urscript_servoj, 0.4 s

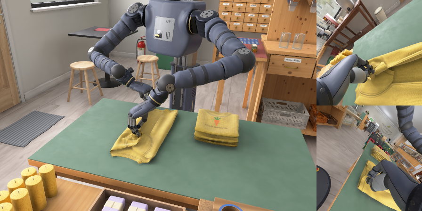R joints 44 26 -77 104 90 -51 -54, 318 80 35, -11 28 -95, -35 88 30, 0, tips 16 48 120, 17 60 126, 4 54 124, -13 52 122, -28 54 109. L joints 62 55 -81 94 75 -40 -11, 571 236 54, 7 6 -100, -68 73 0, 0, tips 16 -61 116, 26 -54 125, 4 -52 125, -13 -48 122, -27 -50 109. Torso joints 696. Base. Camera 1229 832 583, -72 -55 -43, -62 78 3
servoj([0.7633, 0.4576, -1.3391, 1.8152, 1.5667, -0.8938, -0.9462]) # right
rq_move(255) # right
set_thumb([0.016, 0.048, 0.120]) # right
set_index([0.017, 0.060, 0.126]) # right
set_middle([0.004, 0.054, 0.124]) # right
set_ring([-0.013, 0.052, 0.122]) # right
set_little([-0.028, 0.054, 0.109]) # right
servoj([1.0829, 0.9671, -1.4083, 1.6351, 1.3059, -0.6947, -0.1885]) # left
rq_move(255) # left
set_thumb([0.016, -0.061, 0.116]) # left
set_index([0.026, -0.054, 0.125]) # left
set_middle([0.004, -0.052, 0.125]) # left
set_ring([-0.013, -0.048, 0.122]) # left
set_little([-0.027, -0.050, 0.109]) # left
set_torso([0.696])
set_base([0.000, 0.000, 0.0000])

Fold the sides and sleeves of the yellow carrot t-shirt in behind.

servoj([0.7617, 0.4548, -1.3399, 1.8114, 1.5659, -0.8924, -0.9481]) # right
set_thumb([0.020, 0.071, 0.107]) # right
set_index([0.019, 0.039, 0.117]) # right
set_middle([0.004, 0.048, 0.121]) # right
servoj([1.0768, 0.9680, -1.4084, 1.6328, 1.2951, -0.6888, -0.1760]) # left
set_thumb([0.019, -0.072, 0.108]) # left
set_index([0.019, -0.036, 0.116]) # left
set_middle([0.005, -0.043, 0.120]) # left
set_base([0.000, 0.000, 0.0001])
